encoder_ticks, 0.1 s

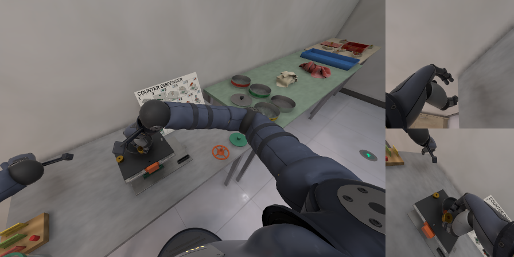R joints 69 21 -69 117 49 -85 47, 458 47 255, 0 0 -100, 78 63 1, 13, tips 15 27 124, 15 64 125, 7 45 63, -10 43 56, -22 42 51. L joints 69 66 -92 101 14 -74 77, 577 483 152, 12 48 -87, -87 -38 -33, 38, tips 15 -20 124, 24 -73 126, 6 -73 125, -10 -40 66, -21 -39 60. Torso joints 691. Base. Head -21 47. Camera 125 -28 663, 64 -24 -73, -35 -94 0
2834,2283,1265,3377,2608,1076,2588,13,15,27,124,15,64,125,7,45,63,-10,43,56,-22,42,51,2833,2802,1005,3192,2206,1209,2926,38,15,-20,124,24,-73,126,6,-73,125,-10,-40,66,-21,-39,60,691,0,0,2048,1812,2581

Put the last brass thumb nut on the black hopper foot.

2836,2344,1297,3357,2635,1092,2550,0,16,40,120,17,51,121,7,45,63,-11,43,55,-21,41,51,2833,2802,1004,3192,2206,1209,2926,38,16,-20,124,24,-73,126,7,-73,125,-10,-40,65,-21,-39,60,691,0,0,2048,1812,2581
